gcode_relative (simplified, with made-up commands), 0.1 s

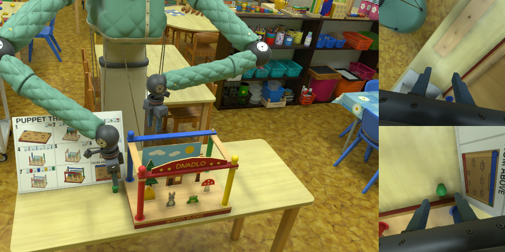R 736 -209 72, 0 13 -99, -100 4 0, 51. L 557 -3 183, 0 0 -100, 90 43 0, 43. Camera 1790 -391 1006, -77 35 -53, 35 93 11

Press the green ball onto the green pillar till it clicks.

T1 G91 G1 X0.0 Y0.2 Z-0.6
T2 G91 G1 X0.0 Y-0.1 Z0.0
